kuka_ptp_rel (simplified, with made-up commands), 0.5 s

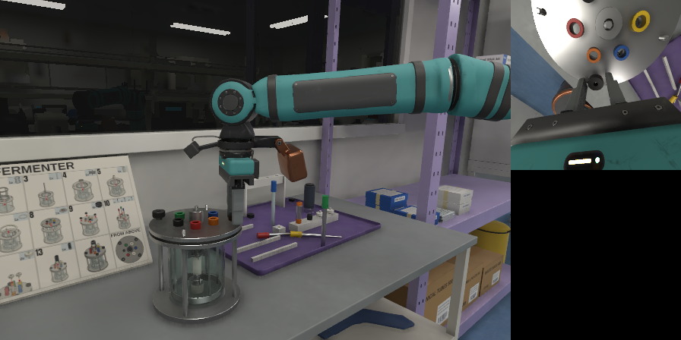R joints -42 8 87 0 84 154, 569 453 991, 0 0 -100, 92 -38 0, 34. Base. Camera 18 842 1212, 77 -61 -19, -62 -78 2

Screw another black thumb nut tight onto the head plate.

PTP_REL {A1 0.00, A2 0.01, A3 0.04, A4 -0.08, A5 0.14, A6 -57.50}
